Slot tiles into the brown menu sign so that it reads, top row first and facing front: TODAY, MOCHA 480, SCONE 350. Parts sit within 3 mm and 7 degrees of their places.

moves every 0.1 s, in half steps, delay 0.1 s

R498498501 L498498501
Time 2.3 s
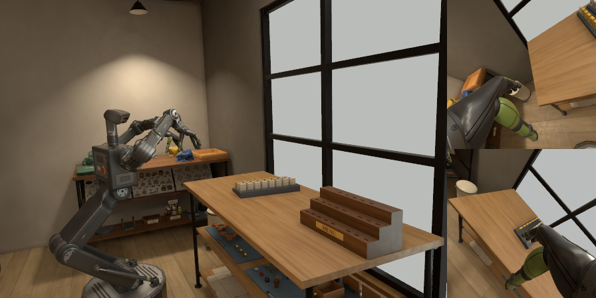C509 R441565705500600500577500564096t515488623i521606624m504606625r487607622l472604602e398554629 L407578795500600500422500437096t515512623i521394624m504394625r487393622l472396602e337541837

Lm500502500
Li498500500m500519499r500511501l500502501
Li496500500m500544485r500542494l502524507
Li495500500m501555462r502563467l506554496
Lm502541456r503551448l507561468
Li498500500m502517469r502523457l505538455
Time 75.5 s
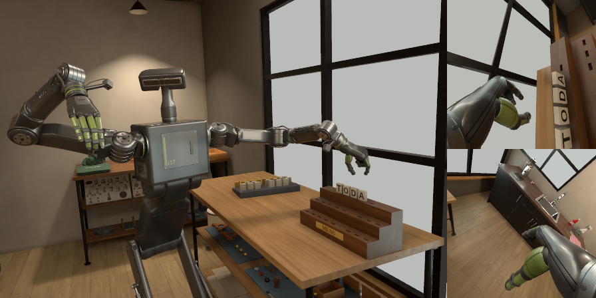C509 R402525477500600500560500420096t515488623i521606624m504606625r487607622l472604602e327515523 L632581578525593527417507555019t515477624i515429625m506456574r490459566l479461560e560549643

hold
hold
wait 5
B498501501
B492503503
B484506505
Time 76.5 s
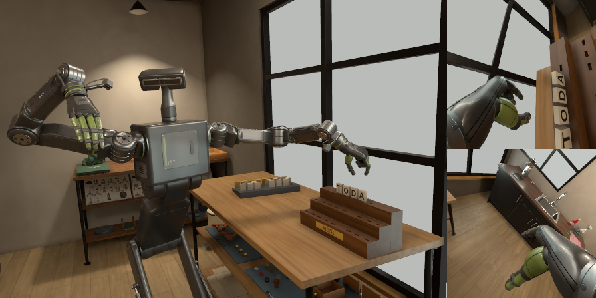C509 R402525477500600501560501420096t515488623i521606624m504606625r487607622l472604602e327515523 L632581578525593526417507555019t515477624i515429625m506456574r490459566l479461560e559549644

L496496508 B476510508
B468513512
B461516515
B455518516
L501500502 B449520518
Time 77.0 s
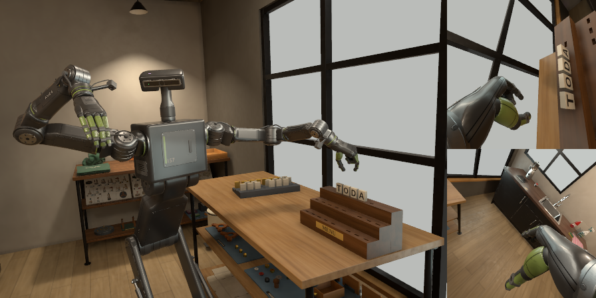C509 R402525491500600501563500422096t515488623i521606624m504606625r487607622l472604602e326515534 L628581601524593527415507552019t515477624i515429625m506456574r490459566l479461560e553548664

B444522520
B441524522
B438524523
B437525523
B436525523
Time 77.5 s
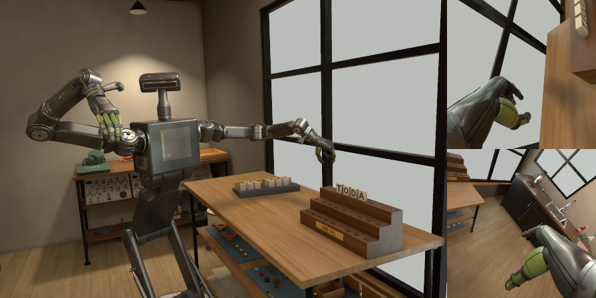C509 R401525521500600500569501428096t515488623i521606624m504606625r487607622l472604602e322515558 L618581649522593529411507545019t515477624i515429625m506456574r490459566l479461560e538548705

B437525523
B439524522
B442523521
B446521519
B451519518
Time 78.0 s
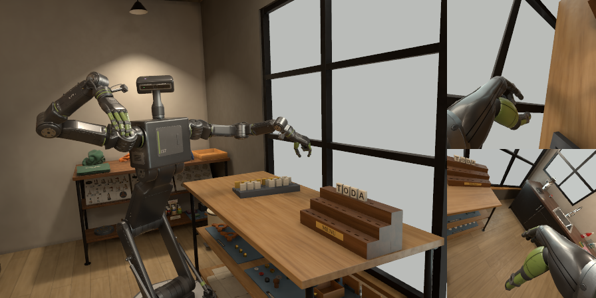C509 R397525555500600500575500434096t515488623i521606624m504606625r487607622l472604602e315515584 L602581700519593531408507538019t515477624i515429625m506456574r490459566l479461560e518549749

B457517516
B464515513
B471512510
B479509508
B487505505
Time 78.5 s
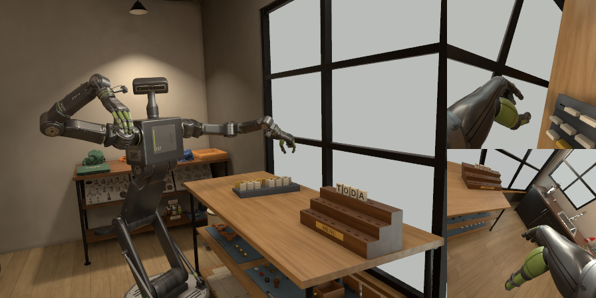C509 R392525576500600500579500438096t515488623i521606624m504606625r487607622l472604602e309515600 L589581733518593531406507532019t515477624i515429625m506456574r490459566l479461560e502549777

hold
hold
hold
hold
hold
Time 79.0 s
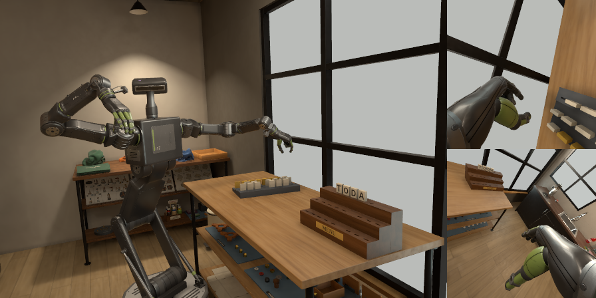C509 R392525578500600501579501439096t515488623i521606624m504606625r487607622l472604602e308515603 L587581737517593532405507532019t515477624i515429625m506456574r490459566l479461560e500549781

hold
hold
hold
L499498498
hold
